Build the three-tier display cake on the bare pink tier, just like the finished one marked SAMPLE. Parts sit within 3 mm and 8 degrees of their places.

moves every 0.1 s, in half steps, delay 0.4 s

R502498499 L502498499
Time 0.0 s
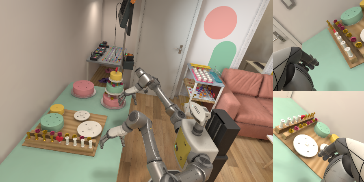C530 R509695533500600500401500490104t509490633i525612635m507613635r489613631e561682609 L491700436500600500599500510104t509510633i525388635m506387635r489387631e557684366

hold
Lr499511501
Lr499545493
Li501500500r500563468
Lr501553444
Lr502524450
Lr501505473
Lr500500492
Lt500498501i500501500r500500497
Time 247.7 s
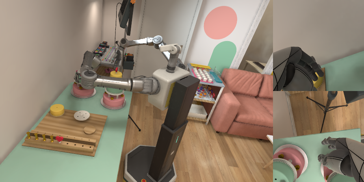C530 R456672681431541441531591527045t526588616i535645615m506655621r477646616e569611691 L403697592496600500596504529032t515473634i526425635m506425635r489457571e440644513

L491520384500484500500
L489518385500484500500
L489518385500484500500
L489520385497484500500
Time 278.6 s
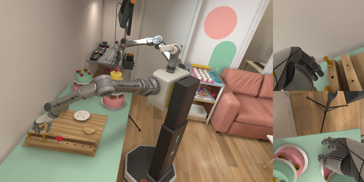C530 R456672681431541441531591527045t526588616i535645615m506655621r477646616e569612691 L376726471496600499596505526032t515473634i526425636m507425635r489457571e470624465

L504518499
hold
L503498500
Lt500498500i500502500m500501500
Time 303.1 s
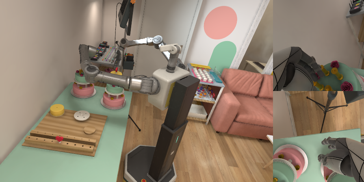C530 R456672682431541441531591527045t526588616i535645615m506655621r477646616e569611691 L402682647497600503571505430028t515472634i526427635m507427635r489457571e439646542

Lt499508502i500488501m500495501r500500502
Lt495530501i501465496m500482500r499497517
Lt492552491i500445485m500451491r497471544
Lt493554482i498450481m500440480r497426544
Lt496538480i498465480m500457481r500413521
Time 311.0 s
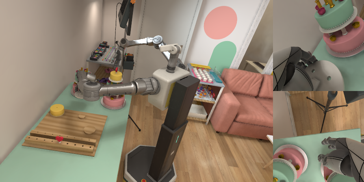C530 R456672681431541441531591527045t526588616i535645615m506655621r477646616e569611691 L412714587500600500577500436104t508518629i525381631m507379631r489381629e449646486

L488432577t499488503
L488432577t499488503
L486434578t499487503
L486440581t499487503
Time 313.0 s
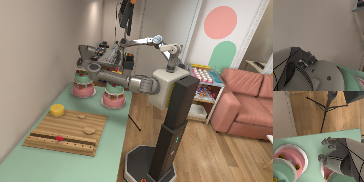C530 R456672681431541441531591527045t526588616i535645615m506655621r477646616e569611691 L397688655500600500578500437104t508518629i525381631m507379631r489381629e441648555

L503504497t498487503
L504506499503500500500t498487503
L503508500503500500500t498487503
L503508500t498487503
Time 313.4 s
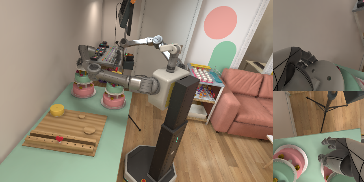C530 R456672682431541441531591527045t526588616i535645615m506655621r477646616e569611691 L397688655501600501578500437104t508518629i525381631m507379631r489381629e441649555

L504508499t498487502
L504508499t498487502
L504506499t498488503
Lt498489503
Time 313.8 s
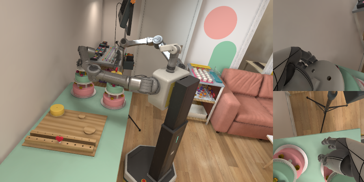C530 R456672682431541441531591527045t526588616i535645615m506655621r477646616e569611691 L397690655501600502578501437104t508518629i525381631m507379631r489381629e441650554

Lt498489503
Lt498488503
Lt498487503
Lt499494502i499504502m500503501r500502501
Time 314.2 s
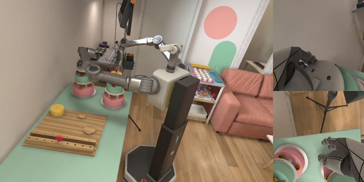C530 R456672681431541441531591527045t526588616i535645615m506655621r477646616e569611691 L397692655501600502578501437104t508518629i525380631m507379631r489381628e441651554

Lt500501500i500499500m500500501r500499500
Lm500499500
Lt500500499i500500499m500499499r500499499
Lt500500499i500500499m500499498r500499499
Lt500501499i500499499m500499498r500499499
Lt499506498i500495496m500496496r500495496
Lt499511496i500491493m500493494r500492494
Lt499508497i500493494m500494496r500492494
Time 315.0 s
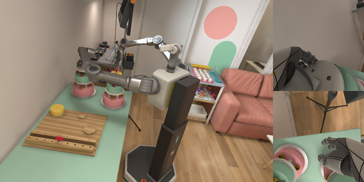C530 R456672682431541441531591527045t526588616i535645615m506655621r477646616e569611691 L397692655501600502578501437104t508519628i525379630m507377630r489380628e441651554

Lt500503499i500496497
L502486496
L501464492r500499499
L494446474500496500500t500497501i500503502m500504503r500504503
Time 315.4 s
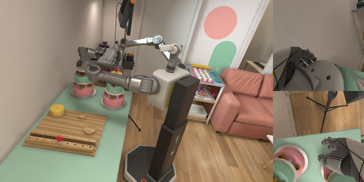C530 R456672682431541441531591527045t526588616i535645615m506655621r477646616e569611691 L397692655501600502578501437104t507529625i525371624m507371624r489372622e441651554

L486442444500494500500t501495502i500505504m500505504r500505504
L476456416500492500500m500505504r500505504
L471478400499490498500t501495501i500504503m500504503r500504502
L467494393497488500500t500497501i500502501m500501500r500502501
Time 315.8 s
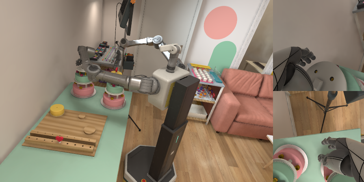C530 R456672682431541441531591527045t526588616i535645615m506655621r477646616e569611691 L396686653501600502578501438104t507528625i525371624m507371625r488371621e440648552

L467500393497488500500t500497501i499503501m500502500
L468506394500490500500t500500499i500501501m500501501
L470518396500490500500t500499500i499500500m499500500
L471534400497490500500t499495502i500503501m500502501
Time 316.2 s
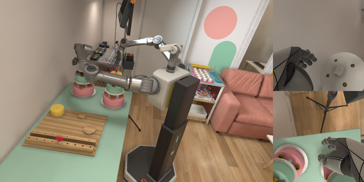C530 R456672681431541441531591527045t526588616i535645615m506655621r477646616e569611691 L390681634501600502582500443104t507521627i525376628m507376629r489377625e438645537

L473550409497490500500t500499500i500501500m500501500
L474564413499492498500m500500501
L476570416500492500500t500502499m500499500
L477570418498492501500i500499500
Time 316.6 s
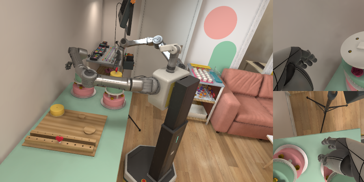C530 R456672681431541441531591527045t526588616i535645615m506655621r477646616e569611691 L383685613500600502586501450104t508520628i525378629m506377629r489377625e439645519

L477570418498490501500
L476570416500490500500
L476570419500492500500
L476570419498492501500
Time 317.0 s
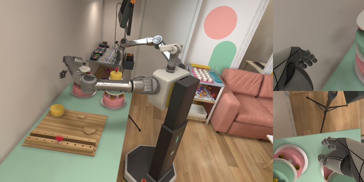C530 R456672681431541441531591527045t526588616i535645615m506655621r477646616e569611691 L378699595500600501589500455104t508520627i525378629m507377630r489377625e442649506

L476570419498492501500
L477570418500490500500
L480568424500492500500
L482560437498494501500
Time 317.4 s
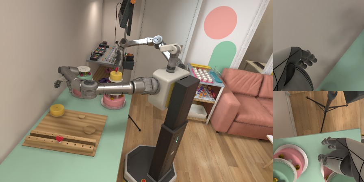C530 R456672681431541441531591527045t526588616i535645615m506655621r477646616e569611691 L372714578500600501592500460104t508520627i525378629m507377629r489377625e445652496

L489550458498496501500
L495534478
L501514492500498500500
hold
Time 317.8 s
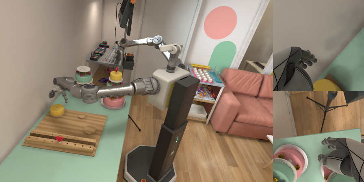C530 R456672681431541441531591527045t526588616i535645615m506655621r477646616e569611691 L367729563500600500594500465104t508520627i525378629m507377629r489377625e447656490

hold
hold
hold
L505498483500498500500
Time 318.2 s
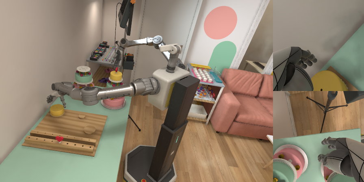C530 R456672682431541441531591527045t526588616i535645615m506655621r477646616e569611691 L366733560500600500594500467104t508520627i525378629m507377629r489377625e448658490

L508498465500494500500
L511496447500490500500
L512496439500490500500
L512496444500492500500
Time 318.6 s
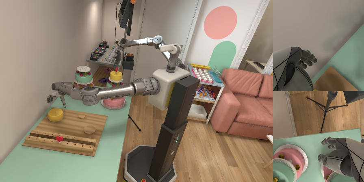C530 R456672682431541441531591527045t526588616i535645615m506655621r477646616e569611691 L366733559500600500594500467104t508520627i525378629m507377629r489377625e448658489

L510498458500494500500
L508498481500496500500
hold
hold
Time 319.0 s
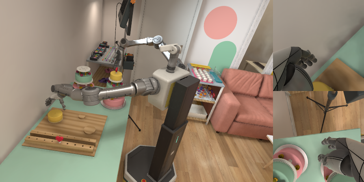C530 R456672681431541441531591527045t526588616i535645615m506655621r477646616e569611691 L368733547500600500596500473104t508520627i525378629m507377629r489377625e451653482

hold
L505496483
L506496469
L507496474
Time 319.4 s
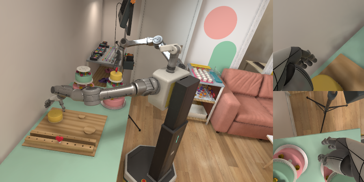C530 R456672682431541441531591527045t526588616i535645615m506655621r477646616e569611691 L368733545500600500597500475104t508520627i525378629m507377629r489377625e452652481

hold
hold
hold
L503498500
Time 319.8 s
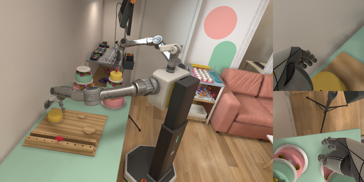C530 R456672681431541441531591527045t526588616i535645615m506655621r477646616e569611691 L369733541500600500597500475104t508520627i525378629m507377629r489377625e453651479

hold
L503506497
L503520497
L503532497
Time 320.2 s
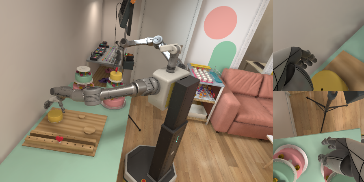C530 R456672682431541441531591527045t526588616i535645615m506655621r477646616e569611691 L369733541500600500597500475104t508520627i525378629m507377629r489377625e453651479

L503536497
L503536500
L503536500
L502532499
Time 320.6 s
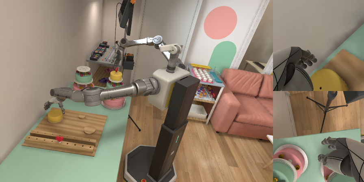C530 R456672681431541441531591527045t526588616i535645615m506655621r477646616e569611691 L369737540500600500597500475104t508520627i525378629m507377629r489377625e453653479

L503530500
L504524499
L504510499
hold
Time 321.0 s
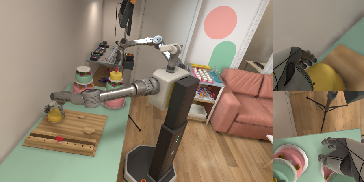C530 R456672681431541441531591527045t526588616i535645615m506655621r477646616e569611691 L369745540501600500597500475104t508520627i525378629m507377629r489377625e452658481

hold
Lt500497502i500503502m500504502r500503502
Lt501495503i500504503m500505503r500505503
Li500504503m500505503
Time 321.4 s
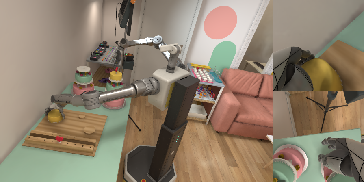C530 R456672681431541441531591527045t526588616i535645615m506655621r477646616e569611691 L369749540500600500597500475104t508520627i525378629m507377629r489377625e452660481

L503498500t500501499i500505503m500505503r500505503
Lt499505498i500500499m500505503r500504503
Lt499508496i500499499m500505502r500504503
Lm500505502r500505502
Lm500505501r500506501
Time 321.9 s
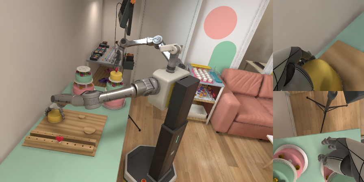C530 R456672681431541441531591527045t526588616i535645615m506655621r477646616e569611691 L369748540500600500597500475104t508516630i525380631m507382632r489381628e452660481

Lt500499500m500499500r500503500
Lt500493503i500504502m500501500
Lt499486505i500509503m500504500
Lt500480505i500512504m500507501r500501500
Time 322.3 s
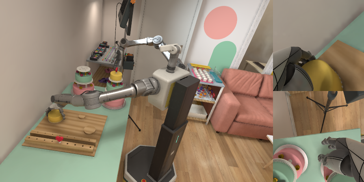C530 R456672681431541441531591527045t526588616i535645615m506655621r477646616e569611691 L369749540500600500597500475104t507523626i525380631m506388635r489387631e452660481

Lt499485503m500507501r500501500
Lt498487502i499511504m500512501r500504500
Lt498491501i499513504m500514500r500505501
Lt497491501
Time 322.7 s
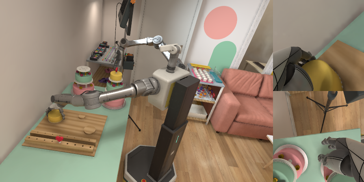C530 R456672681431541441531591527045t526588616i535645615m506655621r477646616e569611691 L369749540500600500597500475104t508514630i525385633m506388635r489389631e452660481

Lt497490501i499512503m500512500r500504501
Lt497490501i499512503
L503490500t497490501
L503474500t497490501
L503454510t496490501
L509436526t496491501r501503501
L515428547t496491501
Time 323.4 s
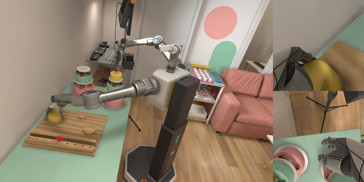C530 R456672681431541441531591527045t526588616i535645615m506655621r477646616e569611691 L369748540500600500597500475104t509509631i525387634m507389635r488391632e452659481

L520428566500502500500t496491501
L522430578t496490501
L523434582500502500500t496490501i498510503r501502500
L521434580t495491501m500512501
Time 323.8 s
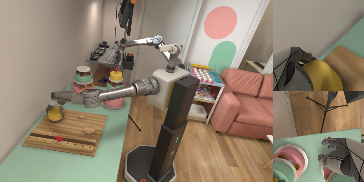C530 R456672681431541441531591527045t526588616i535645615m506655621r477646616e569611691 L370739544500600500597500475104t509509631i525387634m507389635r489391632e452654481

L524434581500502500500t495491501
L526434582t495491501r500503500
L524434581500502500500t495491501i499512503
L523434582t495491501
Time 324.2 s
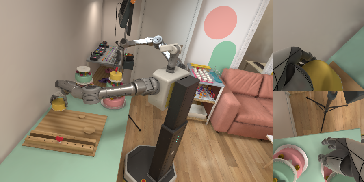C530 R456672682431541441531591527045t526588616i535645615m506655621r477646616e569611691 L373726559500600500597500474104t509509631i525386633m507389635r489391632e449651486

L521434580500502500500t495491501r501504501
L523436582t495490501i499510503
L524436581500502500500t494490501
L524434581t494490501r501503500
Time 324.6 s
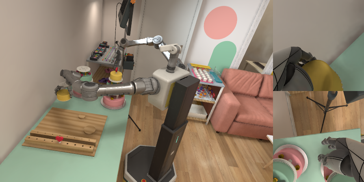C530 R456672681431541441531591527045t526588616i535645615m506655621r477646616e569611691 L378713576500600500596500473104t509509631i525387634m507389636r489391631e445650495

L524434581498504501500t494491501
L524434581t494491500
L523436582t494491500r500504501
L523436582501502502500t494491500
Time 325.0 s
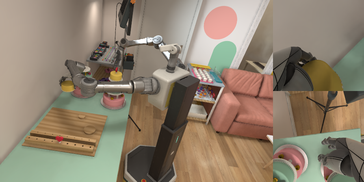C530 R456672681431541441531591527045t526588616i535645615m506655621r477646616e569611691 L382701593501600500596500472104t509509631i526386633m507389636r489391632e441649507

L524438584t493492500i498512503
L525444585500502500500t493492501
L527456591500502500500t493492501i498511503
L528470595t493491501r501503500
